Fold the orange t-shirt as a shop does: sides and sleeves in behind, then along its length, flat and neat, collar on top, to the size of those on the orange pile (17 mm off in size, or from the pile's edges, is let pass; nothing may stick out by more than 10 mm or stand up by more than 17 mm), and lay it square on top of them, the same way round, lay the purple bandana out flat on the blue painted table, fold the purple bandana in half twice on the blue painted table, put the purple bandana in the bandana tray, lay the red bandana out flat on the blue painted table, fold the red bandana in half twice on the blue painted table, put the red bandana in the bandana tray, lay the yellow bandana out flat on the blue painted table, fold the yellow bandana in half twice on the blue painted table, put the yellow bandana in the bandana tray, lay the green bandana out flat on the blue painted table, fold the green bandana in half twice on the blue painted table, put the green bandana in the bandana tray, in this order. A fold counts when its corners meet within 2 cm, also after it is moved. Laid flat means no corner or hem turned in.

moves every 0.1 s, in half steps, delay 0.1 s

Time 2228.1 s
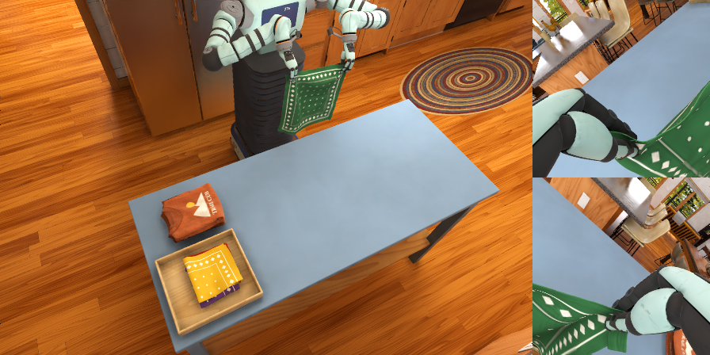C556 R524744535507600497533494406000t513537605i517545606m504539605e445727540 L581755564483598491460501592000t511468606i517456606m503460605e631736638

R500502504500496504500 L504478501506490481500
R500502502499498504500 L502480502506492483500
R498500502499498504500 L502484502504492487500
R498498502500498504500 L502488502503494492500
L500490502
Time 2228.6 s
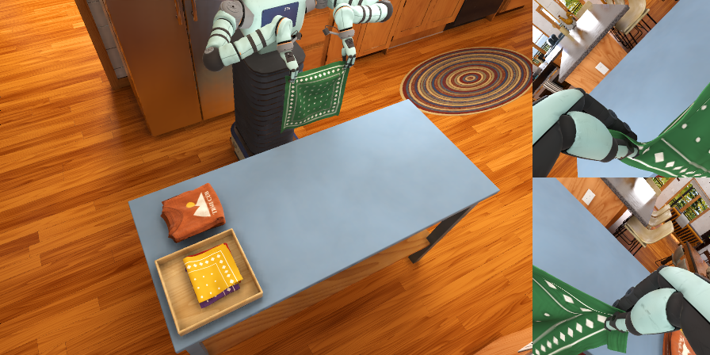C556 R524746535503600496536496407000t513537605i517545606m504539605e446726539 L583750564499600496452503587000t511468606i517456606m503460605e629725632

hold
hold
L500496502500500498500
hold
L498498502500500500500
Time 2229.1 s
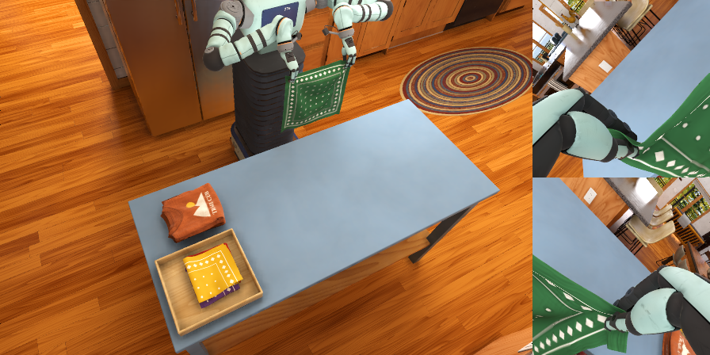C556 R524746535502600497537496407000t513537605i517545606m504539605e446726539 L584749564502600497451503587000t511468606i517456606m503460605e628723631

hold
hold
hold
L498498502
hold
hold
hold
hold
L498496502
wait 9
B504500499
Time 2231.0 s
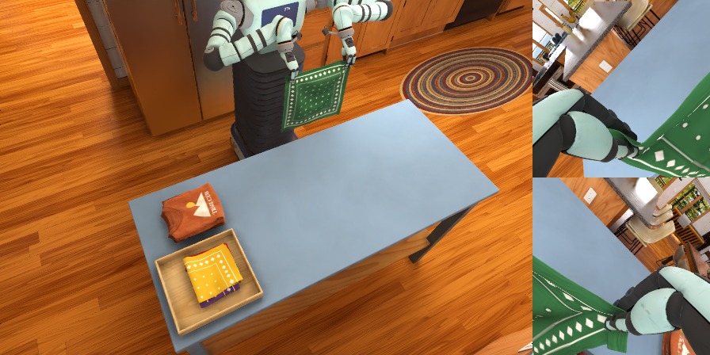C556 R524746535502600497536496407000t513537605i517545606m504539605e446726539 L584749563502600497451503587000t511468606i517456606m503460605e628723631

B515501498
B529501497
R507504491 B540502495
B544502495
B540502496
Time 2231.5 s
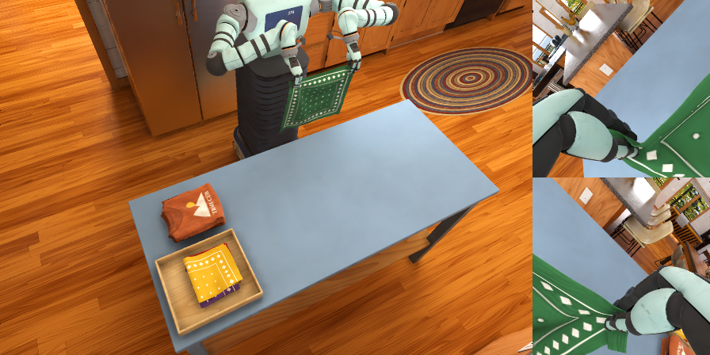C556 R529746523502600497535496406000t513537605i517545606m504539605e450727530 L589749551502600497452504588000t511468606i517456606m503460605e633724620

B528501497
B513500498
hold
hold
hold
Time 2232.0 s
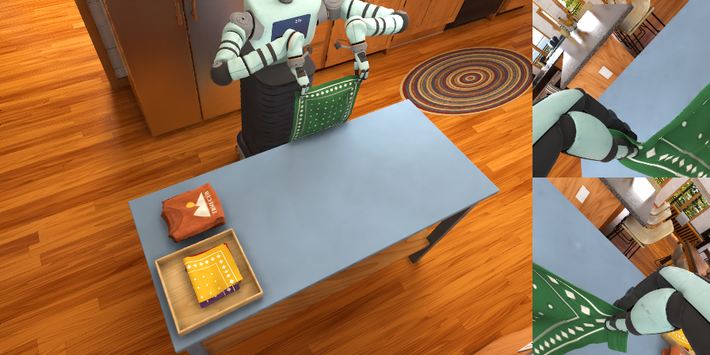C556 R532746514502600496535496406000t513537605i517545606m504539605e454725519 L593748542502600497453504588000t511468606i517456606m503460605e639722608

hold
hold
hold
L497496504
hold
